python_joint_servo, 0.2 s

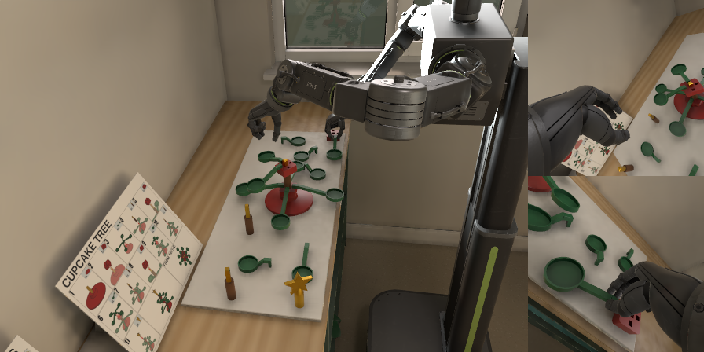R joints 28 75 -80 106 0 -30 86, 388 -361 54, 0 0 -100, 100 3 0, 7, tips 13 29 105, 20 48 106, 5 49 105, -8 34 49, -18 34 43. L joints 123 63 -122 120 78 -51 41, 504 218 393, 0 0 -100, -94 35 0, 28, tips 13 -19 105, 20 -59 105, 5 -59 105, -8 -34 55, -18 -32 49. Torso joints 912. Base. Camera 249 1221 991, 22 -79 -57, -97 -21 -8
right.servo_j([0.488, 1.309, -1.404, 1.847, 0.007, -0.517, 1.503])
right.gripper.move(0.007)
right.move_thumb(0.013, 0.029, 0.105)
right.move_index(0.020, 0.048, 0.106)
right.move_middle(0.005, 0.049, 0.105)
right.move_ring(-0.008, 0.034, 0.049)
right.move_little(-0.018, 0.034, 0.043)
left.servo_j([2.151, 1.101, -2.129, 2.089, 1.362, -0.896, 0.721])
left.gripper.move(0.028)
left.move_thumb(0.013, -0.019, 0.105)
left.move_index(0.020, -0.059, 0.105)
left.move_middle(0.005, -0.059, 0.105)
left.move_ring(-0.008, -0.034, 0.055)
left.move_little(-0.018, -0.032, 0.049)
torso.move(0.912)
base.move(0.000, 0.000, 0.000)

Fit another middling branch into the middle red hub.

right.servo_j([0.592, 1.314, -1.447, 1.918, 0.156, -0.490, 1.268])
right.gripper.move(0.000)
right.move_thumb(0.014, 0.045, 0.099)
right.move_index(0.019, 0.040, 0.103)
right.move_middle(0.004, 0.041, 0.101)
right.move_ring(-0.008, 0.035, 0.048)
right.move_little(-0.018, 0.035, 0.042)
left.servo_j([2.150, 1.100, -2.129, 2.086, 1.362, -0.894, 0.720])
left.move_thumb(0.013, -0.018, 0.105)
